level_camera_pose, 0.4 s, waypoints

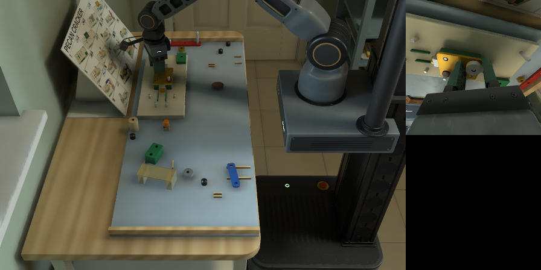R -175 945 1308, 0 100 0, -37 0 93, 35. Base. Camera 1025, -2 70 72, 100 2 0
R456736577500600500463500593035 B500500500

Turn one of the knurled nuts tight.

R456737577500600500432500573000
